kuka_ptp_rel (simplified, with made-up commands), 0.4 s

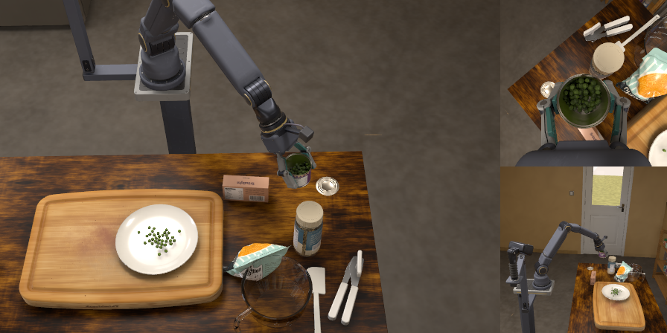R joints -28 29 11 91 6 28 -19, 554 366 193, 35 44 -83, 78 -62 0, 62. Camera 1501 261 1430, -62 -1 -79, 1 100 -2

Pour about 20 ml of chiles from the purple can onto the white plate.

PTP_REL {A1 -12.86, A2 8.60, A3 -7.69, A4 -2.24, A5 -4.53, A6 -7.66, A7 13.89}
GRIP(56.3)
